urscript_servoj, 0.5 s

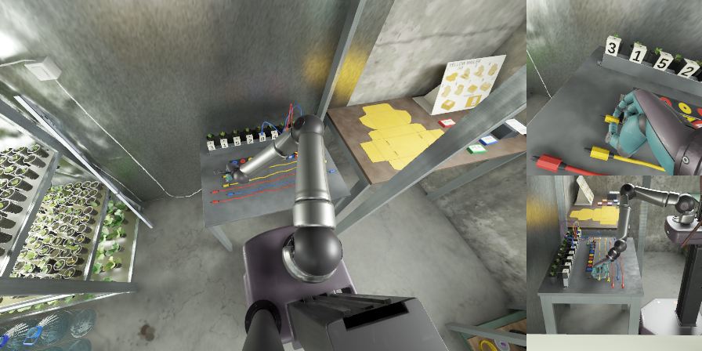R joints 16 83 43 98 22 -38 -32, 563 223 -2, 4 39 -92, 100 -9 0, 1, tips 18 34 106, 18 57 107, 7 44 64, -10 41 57, -21 41 52. Torso joints 745. Base. Head -12 58. Camera 10 139 856, 52 -11 -85, -21 -98 0
servoj([0.2723, 1.4492, 0.7449, 1.7172, 0.3855, -0.6589, -0.5596])
rq_move(251)
set_thumb([0.018, 0.034, 0.106])
set_index([0.018, 0.057, 0.107])
set_middle([0.007, 0.044, 0.064])
set_ring([-0.010, 0.041, 0.057])
set_little([-0.021, 0.041, 0.052])
set_torso([0.745])
set_base([0.000, 0.000, 0.0000])
set_head([-0.2166, 1.0129])

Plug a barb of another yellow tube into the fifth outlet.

servoj([0.2732, 1.4207, 0.7481, 1.7348, 0.4059, -0.6553, -0.5617])
rq_move(255)
set_thumb([0.018, 0.038, 0.104])
set_index([0.019, 0.053, 0.105])
set_middle([0.007, 0.045, 0.063])
set_ring([-0.010, 0.043, 0.057])
set_base([0.000, 0.000, 0.0002])
